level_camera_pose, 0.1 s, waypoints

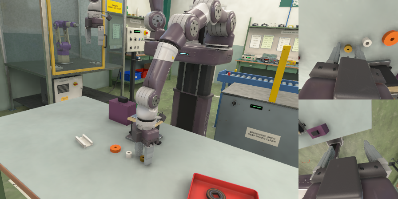R -290 68 1116, -1 100 1, -77 -1 63, 94. L 9 422 616, -1 100 0, -60 0 80, 46. Base. Camera 438, 2 31 95, 100 -7 0
R427517529499600501423499563094 L502605404499600500440500580046 B500500500

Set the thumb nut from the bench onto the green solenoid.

R427517529500600500423500563094 L502606404499600500441500581046
